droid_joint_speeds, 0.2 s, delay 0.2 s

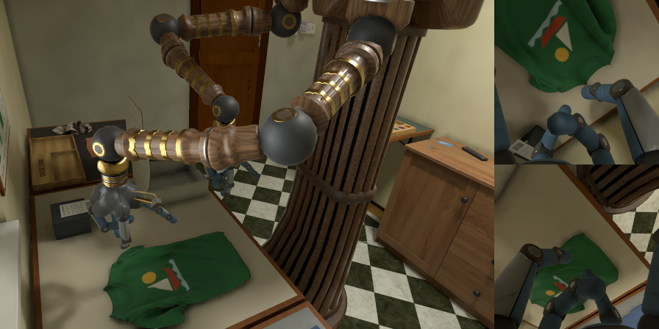R joints 12 85 -120 120 68 -67 16, 418 60 960, 1 0 -100, -13 99 0, 32, tips 0 -24 177, 146 0 157, 0 27 179, 26 0 113. L joints 38 71 -100 80 73 -77 -36, 751 216 944, 0 0 -100, -14 99 0, 32, tips 0 24 177, 146 0 157, 0 -27 179, 26 0 113. Torso joints 503. Base. Camera 759 968 1568, -38 -80 -47, -92 38 9

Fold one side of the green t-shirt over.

[0.00, 0.01, 0.01, 0.01, 0.01, -0.01, 0.01, 0.83, 0.000, 0.000, 0.000, 0.000, 0.000, 0.000, 0.000, 0.000, 0.000, 0.000, 0.000, 0.000, 0.00, 0.00, 0.00, 0.00, 0.00, 0.00, 0.00, 0.84, 0.000, 0.000, 0.000, 0.000, 0.000, 0.000, 0.000, 0.000, 0.000, 0.000, 0.000, 0.000, -0.002, 0.000, 0.000, 0.00]
